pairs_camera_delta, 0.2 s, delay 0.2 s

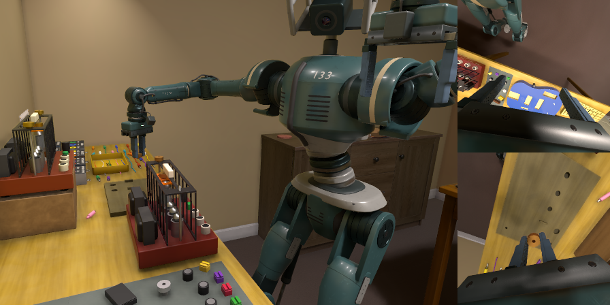R -329 4 1179, -3 97 25, -48 21 -85, 24. L 272 -96 511, -3 97 25, 56 22 -80, 110. Base. Camera 437, 2 -97 -25

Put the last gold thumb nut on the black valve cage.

R: position x=+39 y=-28 z=-89 rotation rx=+0.0 ry=-2.0 rz=-0.8 grip=-24 | L: position x=+0 y=+0 z=+0 | base forward=+0 left=+0 turn_left=+0.0
